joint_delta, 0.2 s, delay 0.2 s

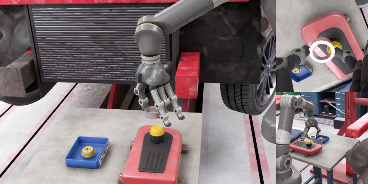R joints -29 22 12 95 -26 75 -144, 489 338 163, 0 0 -100, -97 25 0, 52, tips 0 -39 176, 30 106 171, 0 36 178, -30 103 173. Torso joints 697. Camera -127 1284 761, 53 -74 -43, -83 -56 -5

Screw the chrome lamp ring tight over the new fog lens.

R508503564518480482283485t500524493i500503498m500465488r500506496
